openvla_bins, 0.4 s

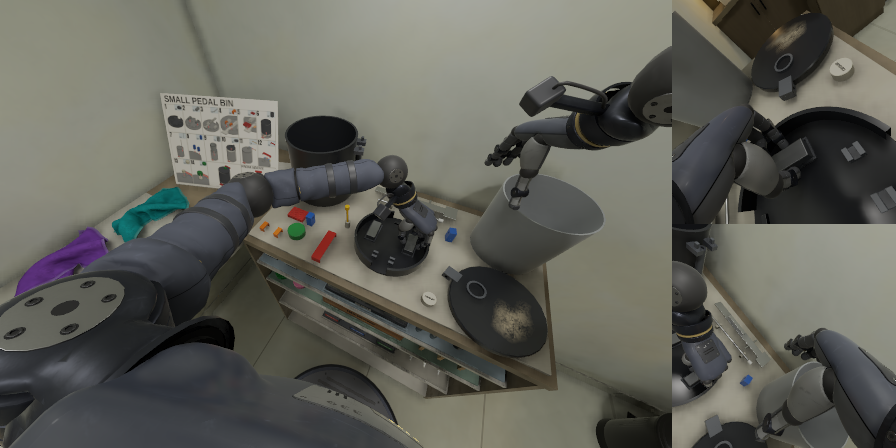R 304 -81 407, 0 63 78, 12 -77 63, 96, tips 15 -12 123, 21 106 124, 4 106 125, -13 107 122, -28 104 102. L 209 53 618, -1 63 78, -89 -36 28, 16, tips 16 -25 124, 15 -66 125, 7 -45 62, -10 -42 56, -22 -42 51. Base. Camera 546, 0 -63 -77

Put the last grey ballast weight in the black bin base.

128 128 128 128 128 128 255 128 128 128 128 128 128 128 128 128 128 128 128 128 128 128 128 128 128 128 128 128 56 128 128 128 128 126 128 128 128 134 128 129 133 129 129 131 128 128 128
